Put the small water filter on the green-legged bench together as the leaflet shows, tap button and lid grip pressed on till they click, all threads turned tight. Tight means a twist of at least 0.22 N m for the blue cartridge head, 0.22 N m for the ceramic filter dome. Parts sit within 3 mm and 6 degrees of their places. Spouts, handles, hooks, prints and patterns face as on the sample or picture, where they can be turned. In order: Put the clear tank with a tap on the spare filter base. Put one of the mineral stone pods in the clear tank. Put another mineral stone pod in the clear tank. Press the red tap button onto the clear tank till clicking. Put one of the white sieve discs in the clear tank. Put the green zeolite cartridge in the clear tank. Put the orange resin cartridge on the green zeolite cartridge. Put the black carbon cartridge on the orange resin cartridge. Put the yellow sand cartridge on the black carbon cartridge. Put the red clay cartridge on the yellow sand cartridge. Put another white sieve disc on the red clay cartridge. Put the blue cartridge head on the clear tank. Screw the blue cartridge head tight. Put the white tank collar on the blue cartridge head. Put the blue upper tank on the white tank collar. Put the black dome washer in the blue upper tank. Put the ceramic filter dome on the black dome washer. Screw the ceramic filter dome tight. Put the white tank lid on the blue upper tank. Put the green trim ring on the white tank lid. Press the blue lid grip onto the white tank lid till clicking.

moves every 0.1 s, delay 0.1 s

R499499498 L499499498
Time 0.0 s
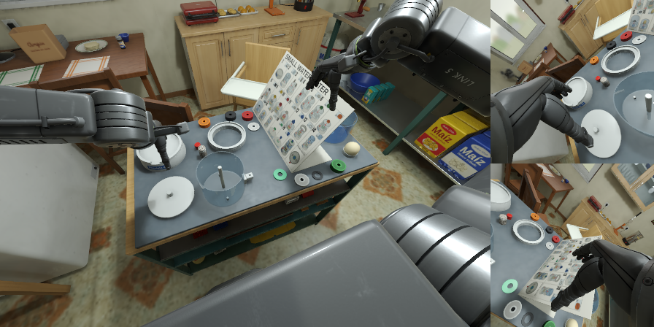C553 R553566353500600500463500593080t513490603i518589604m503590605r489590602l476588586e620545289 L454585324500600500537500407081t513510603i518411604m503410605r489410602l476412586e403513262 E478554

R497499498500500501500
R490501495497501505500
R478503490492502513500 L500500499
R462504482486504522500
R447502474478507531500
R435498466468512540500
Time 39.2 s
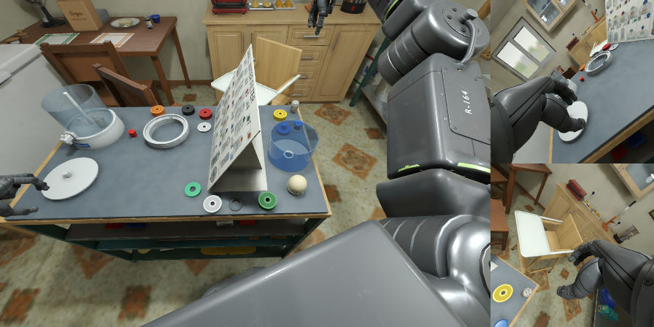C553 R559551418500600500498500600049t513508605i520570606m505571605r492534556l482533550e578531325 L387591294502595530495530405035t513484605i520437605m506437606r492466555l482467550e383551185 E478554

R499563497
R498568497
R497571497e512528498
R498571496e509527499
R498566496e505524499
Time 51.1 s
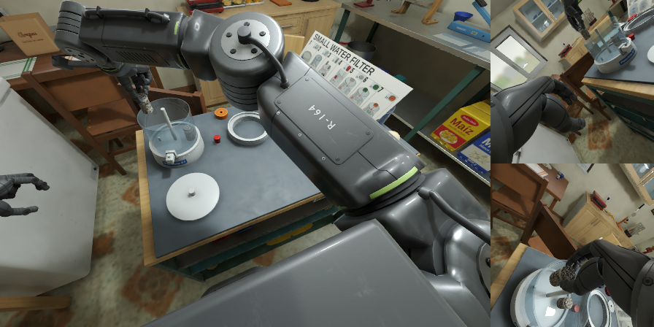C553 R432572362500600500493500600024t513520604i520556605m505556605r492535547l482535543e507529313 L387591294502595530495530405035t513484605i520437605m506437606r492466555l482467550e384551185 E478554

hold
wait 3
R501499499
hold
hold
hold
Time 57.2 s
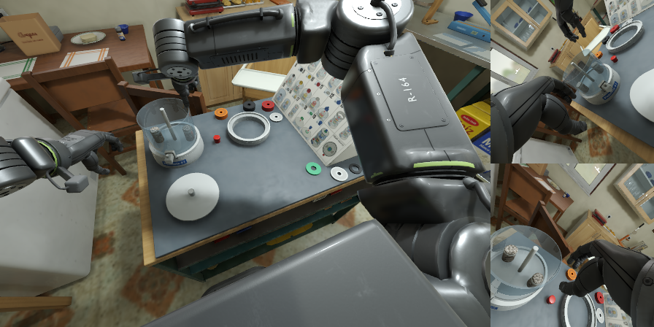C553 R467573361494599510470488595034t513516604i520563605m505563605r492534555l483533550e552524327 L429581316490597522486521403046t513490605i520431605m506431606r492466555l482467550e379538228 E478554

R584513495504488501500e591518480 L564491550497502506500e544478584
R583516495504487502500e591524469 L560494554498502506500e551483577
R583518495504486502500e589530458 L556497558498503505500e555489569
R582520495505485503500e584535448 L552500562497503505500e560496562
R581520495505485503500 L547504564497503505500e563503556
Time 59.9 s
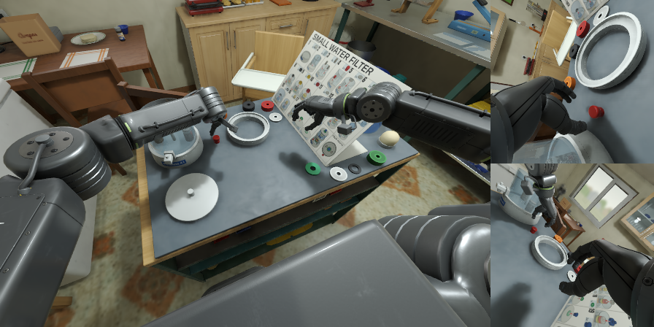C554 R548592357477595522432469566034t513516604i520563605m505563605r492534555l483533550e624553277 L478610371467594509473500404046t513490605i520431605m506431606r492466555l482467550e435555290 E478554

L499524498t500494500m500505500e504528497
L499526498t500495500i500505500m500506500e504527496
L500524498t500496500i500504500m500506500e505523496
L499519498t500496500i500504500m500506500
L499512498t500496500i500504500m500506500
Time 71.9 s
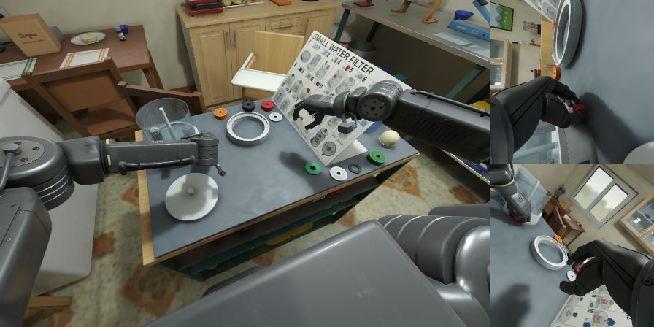C553 R548591357478595522432469566031t513517604i520561605m505561605r492534555l483533550e624554278 L468622354447582524460501408016t513472604i520444606m505442605r492466553l482467547e422555286 E478554

R476494503502491497500 L499480490499504500500r500500498l500500498e491485497
R460490505503485495500 L499467479500511500500t502477490i497517494m499515494r500500498e478475491
R447486507505481493500 L498460467500517500500t501482493i497514495m499512495r500500498l500499498e468469483
R436484509506477492500 L496454457500524500500t502479492i497516495m499514495r500500498e458462473
R430483510506474491500 L490451453499528500500t503476490i498517494m500515494r500499498l500499498e452461463
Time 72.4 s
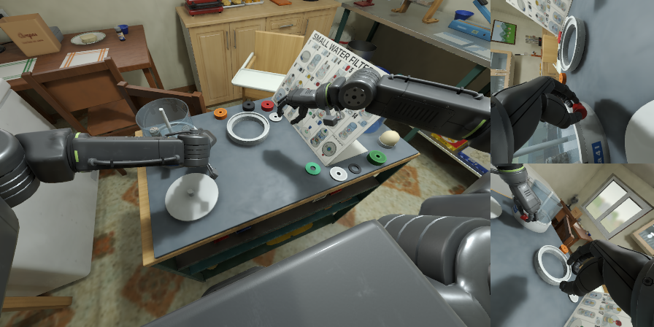C554 R534588360480596521419472551031t513517604i520561605m505561605r492534555l483533550e619549289 L468611346451582531447500415017t512473604i520444606m505442605r492466550l482466544e415548282 E478554

R427482511506473491500 L475454460499531500500t504474488i498519493m500516493e447461450
R425481511507472491500 L461461471498532500500t504473488i497518493r500499499l500499499e448463441
R425482511508473492500 L451476486499531500500r500499499e458469443
R425482510509473493500 L450489498499528499500
R426482511509473494500 L460502504500521498500
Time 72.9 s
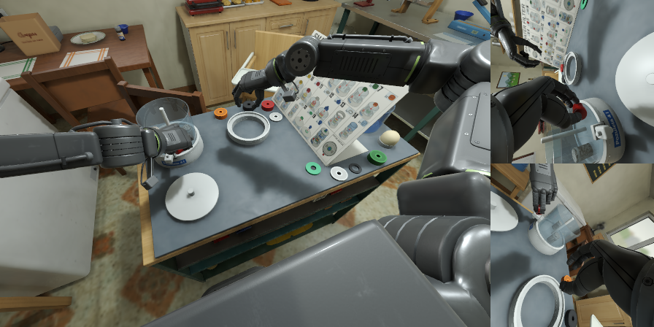C553 R503580366485596524402482511031t513517604i520561605m505561605r492534555l483533550e598535314 L455595334469582548415498448016t512473604i520445606m504443606r492465548l482465543e395531262 E478554

R427483511510472495500 L473508504501514498500e495490487
R427484511510471496500 L486509502501508499500t505477490i497516494m500514493r499499499e498497496
R428486510511470496500 Lt504482493i498514495m501512495
R434497509511470496500
R445509507511471496500
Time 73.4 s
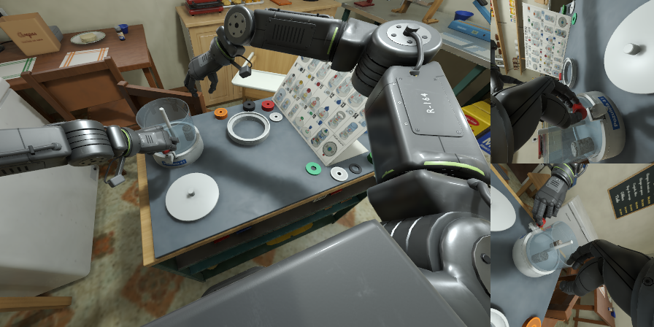C554 R471574371481594530406492467031t513517604i520561605m505561605r492534555l483533550e566534328 L446597336480582553407500464016t513473604i521445606m505443606r491464547l482465543e391527254 E478554

R464520504510477497500 Lt503481493
R482523502507483499500
R495517500505491500500
R500508499502496500500
hold
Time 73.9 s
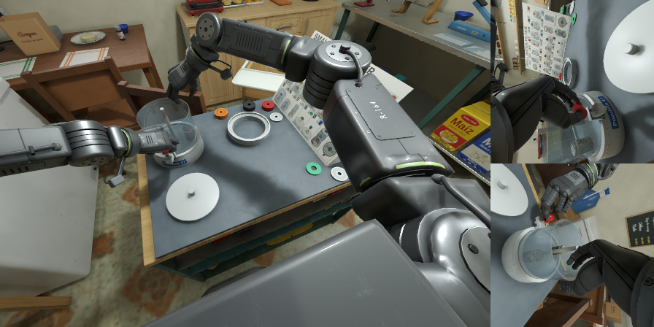C554 R458581373475591534419500441031t513517604i520561605m505561605r492534555l483533550e546542330 L446598336479582553407500464016t513473604i521445606m505443606r491464547l482465543e391527254 E478554

hold
hold
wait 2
R502499500 L502500499
hold
R502499499 L502500499
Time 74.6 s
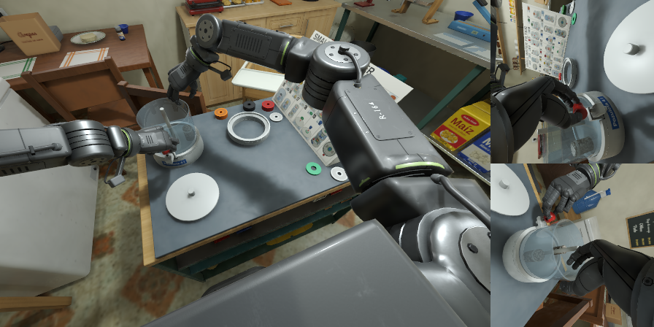C554 R458581373475591534420500441031t513517604i520561605m505561605r492534555l483533550e545542330 L446598336479582553407500464016t513473604i521445606m505443606r491464547l482465543e391527254 E478554

Lt504481493
hold
hold
R501510499t500504500i500496500m500496500e499502499
R501520498
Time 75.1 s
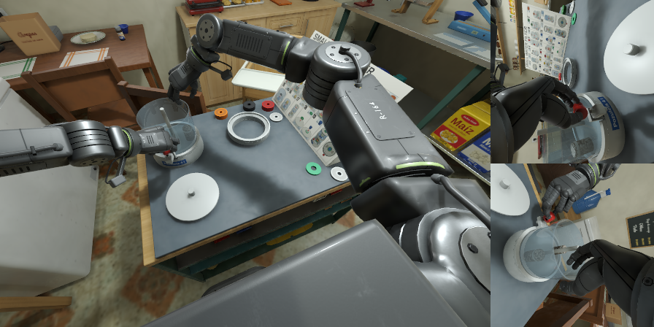C554 R458581374475591534419500441031t513517604i520561605m505561605r492534555l483533550e546542330 L447598336479582553407500464016t514473604i521445606m505443606r491464547l482465543e391527254 E478554

R501526498t500504500m500496500
R501525498t500504500i500496500m500496500
R501517499501500501500t500504500m500496500
Rt500504500i500496500m500496500
Rt500504500i500496500m500496500
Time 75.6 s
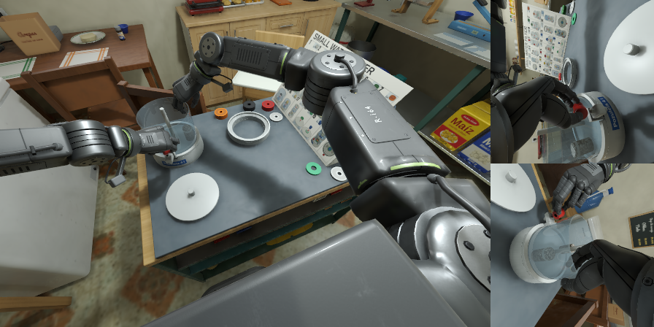C554 R458591373475591534420500441019t513523604i520555605m505555605r492534555l483533550e546546330 L447598336479582553407500464017t514473604i521445606m505443606r491464547l482465543e391527254 E478554

R501500498500500500500t500504500i500496500m500496500
Rt500504500i500496500m500496500
Rt500504500i500496500m500495500
R500499499t500504500i500496500m500495500
Rt500504500i500496500m500495500
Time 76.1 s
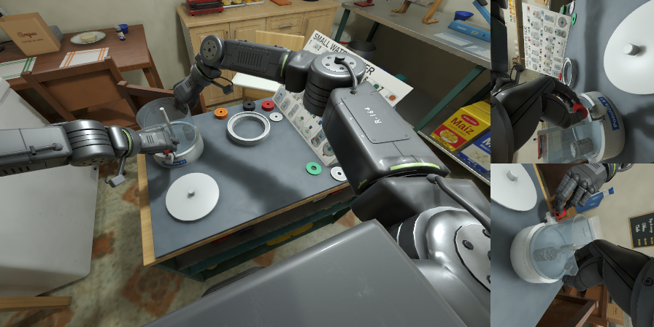C554 R458591373475590534420500441007t513529604i520549605m505549605r492534555l483533550e547546331 L447598336479582553407500464017t514473604i521445606m505443606r491464547l482465543e391527254 E478554

Rt500504500i500496500m500501500
Rt500504500i500495500m500501500
Rt500504499i499498500m500497499
Rt501513495i498493497m500491497r500500498l500500498
Rt502522489i496488494m499487494
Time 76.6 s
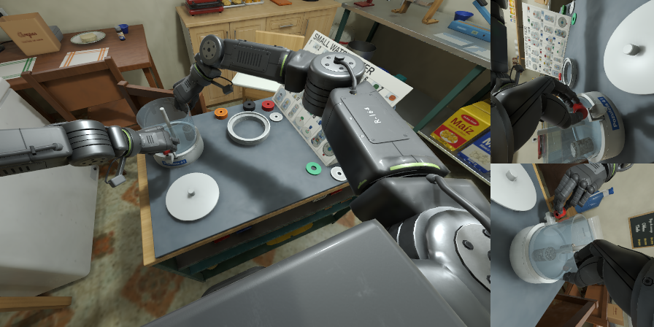C554 R458591373475590534420500441001t513533605i521546606m505547606r492534555l483533550e546546331 L447598336479582553407500464017t514473604i521445606m505443606r491464547l482465543e391527255 E478554

Rt503524487i496487493m499487493r500500497
Rt503525488i497487494m499487493l501500498
Rt504524488r500500498
Rm502487493r500500498l501500498 L501501498
Rr500500498l500500498 L501504498499500499500
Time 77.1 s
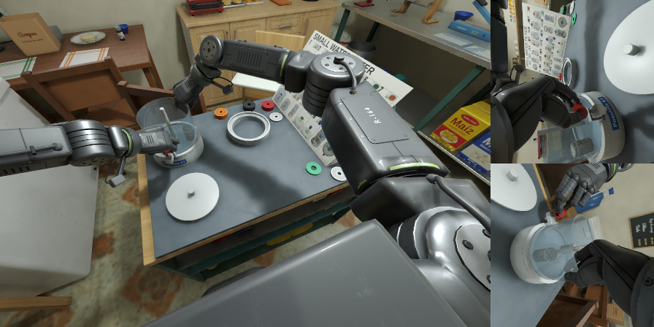C554 R458591373475590534420500440000t512534604i521545605m503545605r492534552l483533547e546546331 L447598336479582553407500464017t514473604i521445606m505443606r491464547l482465543e391527255 E478554

L501506497499500498500
Rt502525487r500500498l500500498 L501506497
L501506498500500499500
L501506499500500499500
Rr499501499l500501499 L501507499t503480493i496515495m499513494
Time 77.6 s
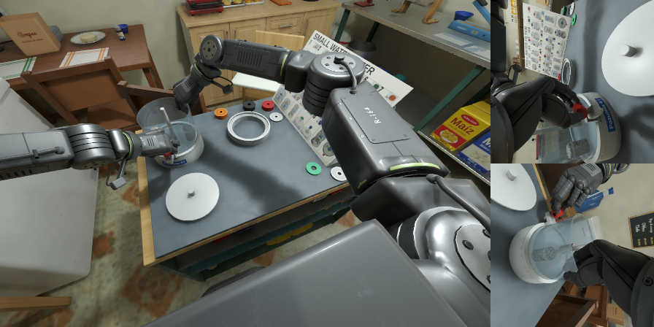C554 R458591373475590534420500441000t514534604i522544605m508544605r492533549l483533544e546546331 L447600335481583552407502464016t514473604i521445606m505443606r491464547l482465543e390529254 E478554

L501499499500500500500t505477491i496517493m499515492
Lt507477491m499516492
Lt508477491i497517494
Rt503525487r500501499l500501499
hold
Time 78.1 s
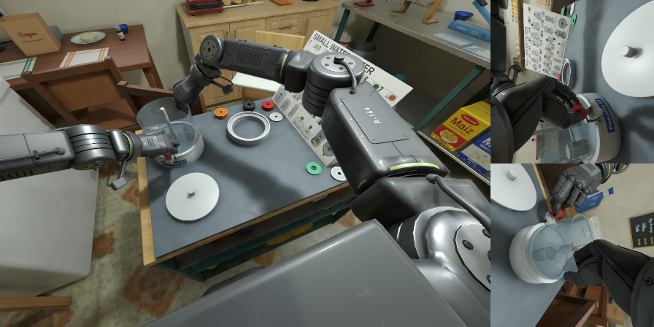C554 R458591373475590534420500441000t514534604i522544605m508544605r491534548l482534544e546546331 L447600335481583552407502464016t514474604i520446606m504444605r491464547l482465543e390529254 E478554

Lt503475490m501514493
Lt502473489i497518493m501515493
L501503499
L501506499t502473488
L500508499
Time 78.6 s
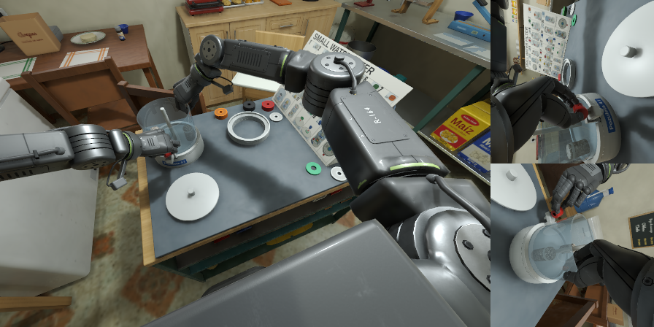C554 R458591373475590534420500441000t514534604i522544605m508544605r492535547l482535543e546546331 L447600335481583553407502464017t514474604i519446606m506444606r491464547l482465543e390529254 E478554

L500509500
L500499499t510474489m498517491
hold
hold
L500500500
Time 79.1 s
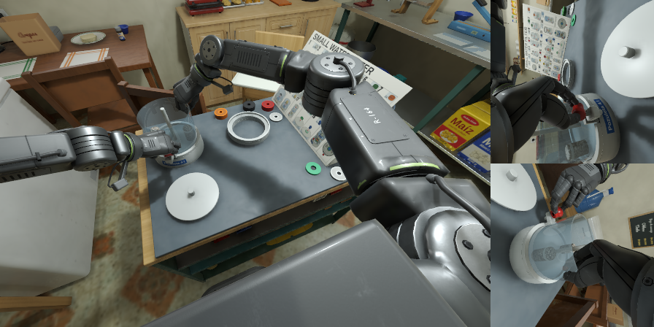C553 R458591374475590534420500441000t514534604i522544605m508544605r492535547l482535543e546546331 L447600335481583553407502464016t510473604i518446606m507443606r491464547l482465543e390530255 E478554

hold
hold
L500501499t510474489i499517493m497518490
L500502499498500500500
L500503499497500500500e504497505
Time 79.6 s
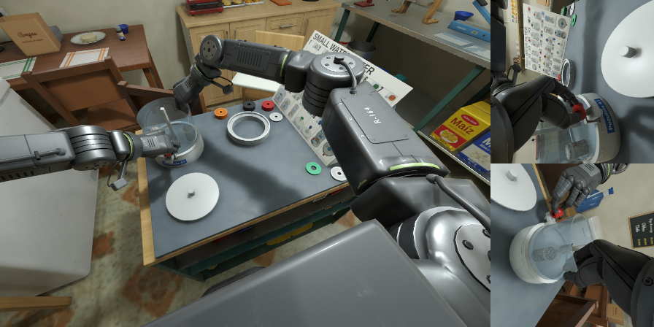C554 R458591373475590534420500441000t514534604i522544605m508544605r492535547l482535543e546546331 L447600335481583553407502464016t511473604i518446606m507443606r491464547l482465543e390529255 E478554

L500506500e503501505
L500508499e500506503
L500500499500500500500e501499501
Rt504525487r500501499l500501500
hold
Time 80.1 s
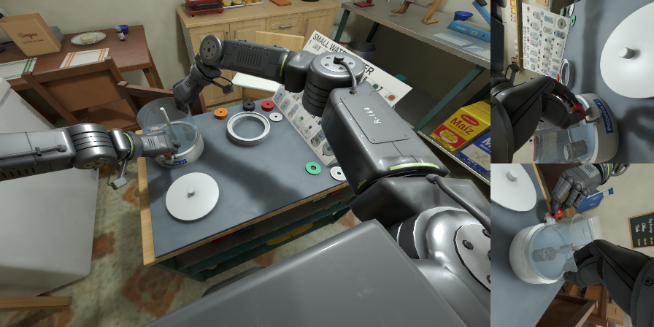C553 R458591374475590534420500441000t514534604i522544605m508544605r492535547l482535543e546546331 L447600335481584551407501464016t511473604i518446606m505443605r491464547l482465543e391529256 E478554

L500501499499500500500
hold
L501501499
Lt506474489
L501503498
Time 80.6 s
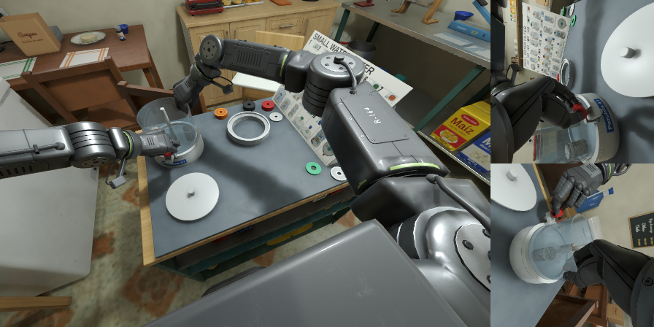C554 R458591373475590534420500441000t515534604i522544605m508544605r492536547l482535543e546546331 L447600335481584550407501464016t514474604i518446606m505444605r491464547l482465543e391527255 E478554

L501505497
L501507496
L501509497
Rm496487492 L500500500500500500500
L500499500
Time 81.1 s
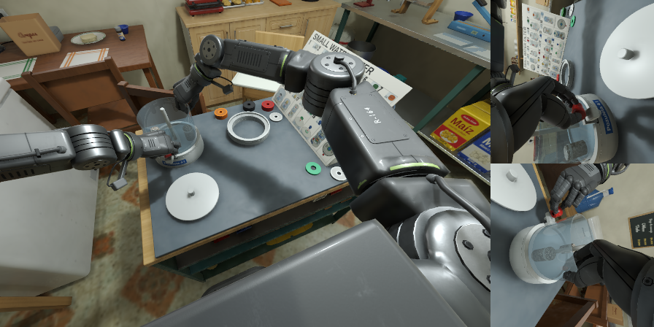C553 R458591374475590534420500441000t515534604i522544605m508544605r492536547l482535543e546546331 L447601335481584551407501464016t511473604i518446606m505443605r491464547l482465543e390529255 E478554

hold
hold
hold
hold
L500501498499500500500t505474489
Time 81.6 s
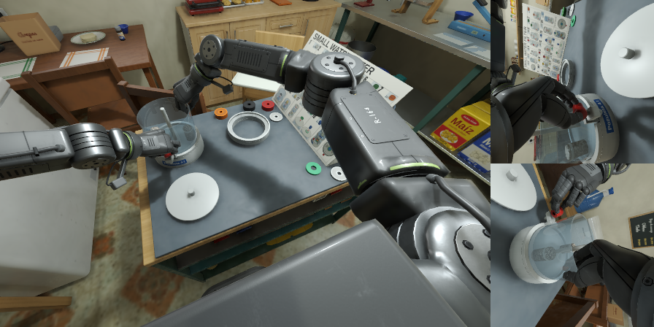C554 R458591373475590534420500441000t515534604i522544605m507544605r492536547l482535543e546546331 L447600335481584551407501464017t514474604i519446606m505444605r491464547l482465543e391528255 E478554

L499501497
L497502497
L495502497e497503497
L497502497e496507497
L500501496e496510498
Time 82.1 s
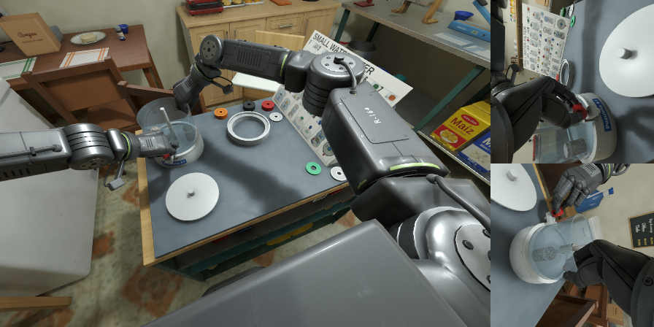C553 R458591373475590534420500441000t515534604i522544605m507544605r492536547l482535543e546546331 L446600334481584550407501464017t514474604i519445606m505444605r491464547l482465543e390529254 E478554

L503501497
L505501498t503474490i499517494
L505501501
L504501503
L502501504
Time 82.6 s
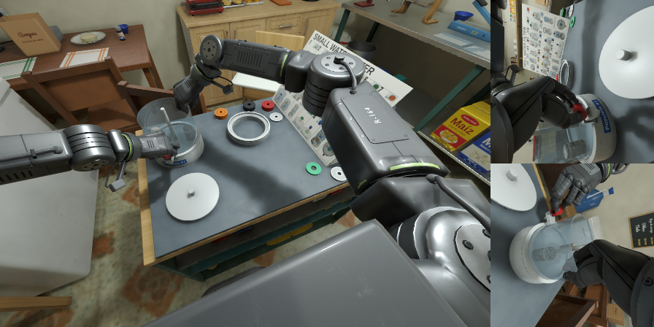C553 R458591374475590534420500441000t515534604i522544605m507544605r492536547l482535543e546546331 L447600334481584550407501464017t512475605i519447606m505444605r491464547l482465543e389531254 E478554

L499501504t506472489i499514495m499515492
L497501503
L496502501
L496501498t507476490i497517493m501506498
L497502496
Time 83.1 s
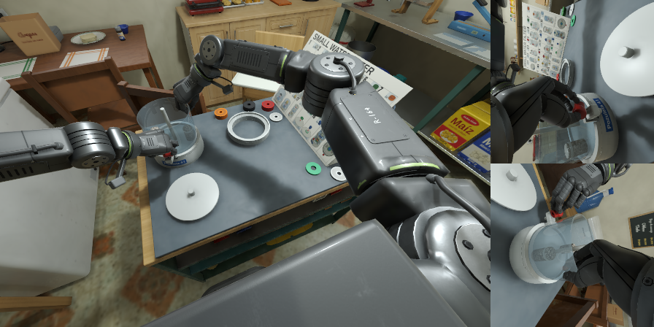C553 R458591373475590534420500441000t515534604i522544605m507544605r492536547l482535543e546546331 L446600335481584550407501464010t511471604i522445606m504451601r491464547l482465543e390530255 E478554

L500502496t505475487
L502503497
L502503498
hold
hold
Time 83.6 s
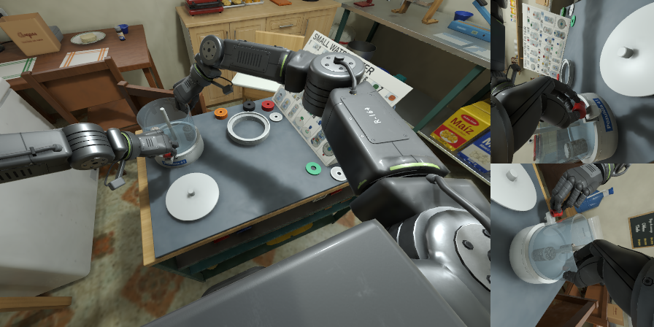C554 R458591373475590534420500441000t515534604i522544605m507544605r492536547l482535543e546546331 L446600334481584551407501464010t510469603i523445606m505449602r491464547l482465543e389530254 E478554

Rt505525487
L501505498
L501507498
L500509498
L500510498t507478490
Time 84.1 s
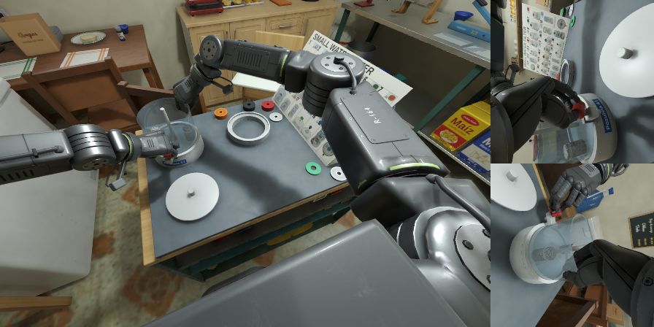C553 R458591373475590534420500441000t515534604i522544605m507544605r492536547l482535543e546546331 L447601334481584551407501464009t508467602i523445606m505447603r491464547l482465543e389531254 E478554

L499499500
hold
R500500500
hold
hold
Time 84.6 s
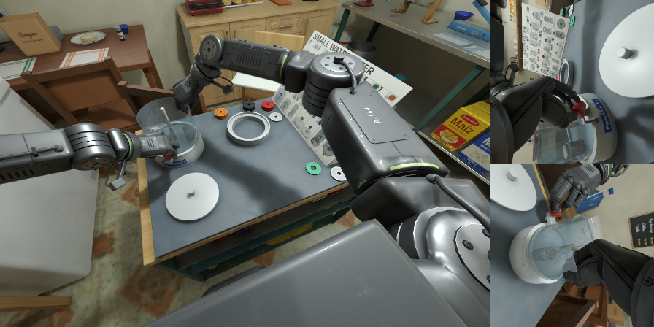C554 R458591373475590534420500441000t515534604i522544605m507544605r492536547l482535543e546546331 L446601334481584550407501464008t507467602i523444606m505447604r491464547l482465543e389531254 E478554

hold
L500497499499500503500
L501494499499501506500
L501493499498502511500t507482492i495516494m499509496
L502495499498503515500t506487496i495514496m499506498e512488512
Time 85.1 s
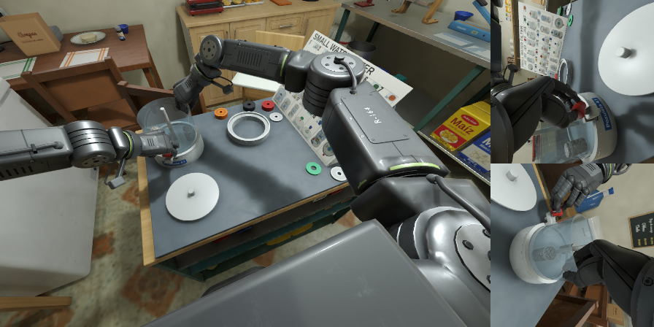C554 R458591373475590534420500441000t515534604i522544605m507544605r492536547l482535543e546546331 L446600334478584550407496465009t508467602i523444606m506447604r491464547l482465543e390529255 E478554

L503497500497503518500t506487495e512491514
L503497500497504519500m500505498
L502497500496504520500t505485494
L502497500496504521500
L502498500496504521500
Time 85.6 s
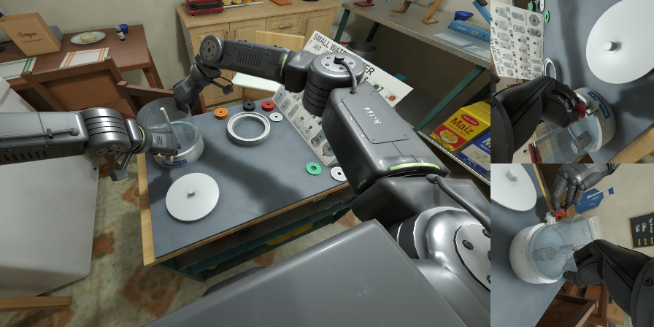C554 R458591373475590534420500441000t515534604i522544605m507544605r492536547l482535543e546546331 L446598334458578547409469471010t509468602i522444607m505448604r491464547l482465543e396524260 E478554

L502499500497504521500t503484493i497515495
L502500500497504520500t503486494
L502500499497504520500i497514495
Rt503525487i495489495m497487493 L502500499496504519500
L502500499497503518500e523496516
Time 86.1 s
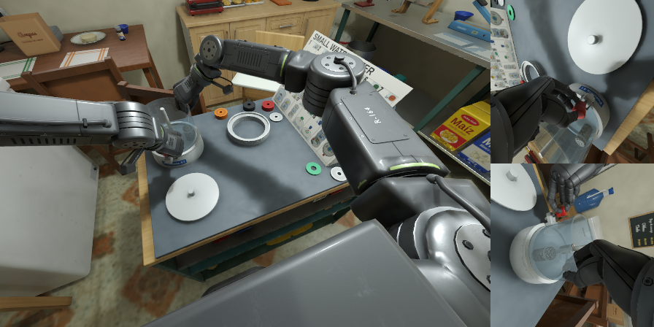C554 R458591373475590534420500441000t515534604i522544605m507544605r492536547l482535543e546546331 L446598335439564547422441478009t508467602i522444606m505448604r491464547l482465543e407517268 E478554

L501500499497503515500e516502513
Ri497487494m500489495 L501500499498502511500
L500500499499501507500
hold
Ri496488494m503490495 Lt503487495
